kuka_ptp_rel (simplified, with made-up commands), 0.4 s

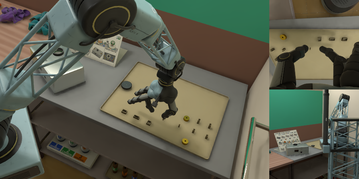R joints 22 37 28 110 -26 39 -102, 677 -3 956, 0 0 -100, -56 83 0, 36, tips 0 -31 176, 30 125 157, 0 28 178, -30 124 157. Torso joints 552. Base. Camera 196 -561 1823, 37 59 -72, 89 -44 9

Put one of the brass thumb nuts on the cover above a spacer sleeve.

PTP_REL {A1 3.45, A2 4.77, A3 -2.86, A4 -8.17, A5 1.81, A6 2.36, A7 0.63}
GRIP(36.1)
